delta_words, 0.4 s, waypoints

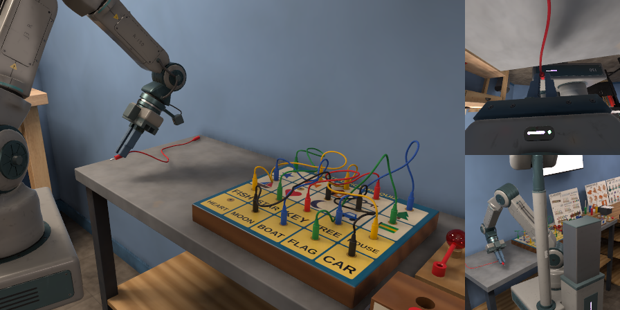R -275 330 938, -51 77 -38, 61 1 -79, 10. Base. Camera 1222, 0 34 94, 100 0 0

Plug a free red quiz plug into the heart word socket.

R right 83 up 40 near 68 tipaway 9 cw 16 tipright 17 close 9 B500500500
